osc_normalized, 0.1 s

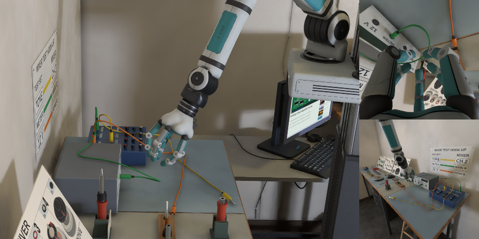R 518 436 135, 42 29 -86, -27 94 19, 36, tips 0 -26 147, 25 -8 146, 15 21 146, -15 21 147, -25 -8 146. Camera 243 1944 853, 13 -92 -36, -99 -16 5

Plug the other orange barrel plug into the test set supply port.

[-0.017, 0.011, 0.005, 0.078, 0.105, -0.082, 0.55, 0.000, 0.000, 0.000, 0.000, 0.000, 0.000, 0.000, 0.000, 0.000, 0.000, 0.000, 0.000, 0.000, 0.000, 0.000]
